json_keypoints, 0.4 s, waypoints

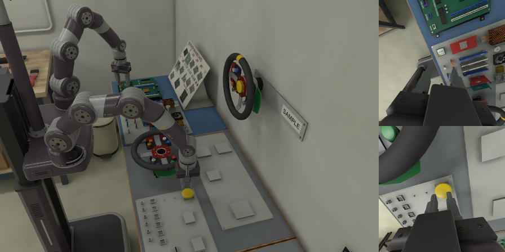R 507 -309 935, 0 2 -100, 100 -10 0, 24. L 334 392 1063, 1 0 -100, 87 -50 1, 46. Base. Camera 247 -1178 1951, 23 76 -61, 96 -28 2
{"right": {"points": [506.7, -310.8, 1054.5, 484.7, -306.6, 934.5, 528.9, -311.1, 934.5]}, "left": {"points": [332.9, 391.4, 1182.9, 362.5, 375.1, 1063.0, 305.2, 408.3, 1062.7]}, "base": [0.0, 0.0, 0.000]}

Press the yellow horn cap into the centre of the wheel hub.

{"right": {"points": [506.9, -311.6, 1032.5, 485.9, -308.5, 912.3, 530.1, -312.5, 912.7]}, "left": {"points": [332.6, 391.6, 1182.8, 362.2, 375.4, 1063.0, 304.9, 408.6, 1062.7]}, "base": [0.2, -0.2, 0.000]}
